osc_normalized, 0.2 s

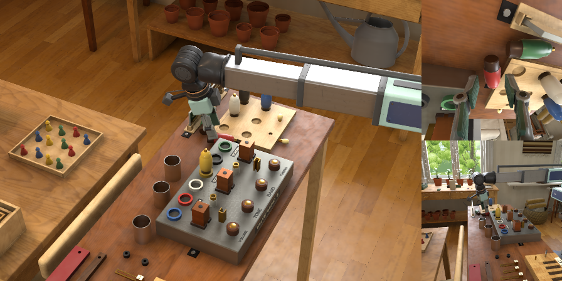R 776 76 60, -20 -19 -96, 35 -93 11, 40. Base. Camera 132 1300 1204, 36 -67 -65, -89 -46 -1

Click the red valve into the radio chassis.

[0.006, -0.011, -0.094, 0.001, -0.007, 0.006, 0.16, 0.000, 0.000, 0.000]
